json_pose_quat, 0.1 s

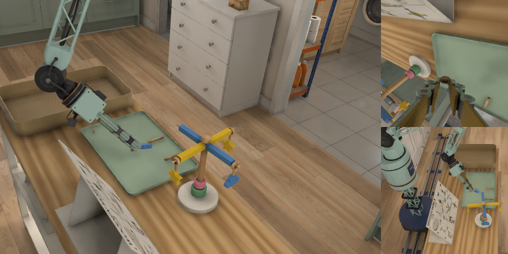R 681 -123 123, 58 -46 -68, 15 87 -46, 23. Camera 195 -1041 946, 51 64 -58, 82 -57 9
{"arm": {"position": [0.681, -0.123, 0.123], "rotation": [0.315, -0.003, 0.915, -0.251], "gripper": 0.023}}

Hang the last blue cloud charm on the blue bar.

{"arm": {"position": [0.692, -0.128, 0.140], "rotation": [0.283, -0.099, 0.905, -0.302], "gripper": 0.015}}
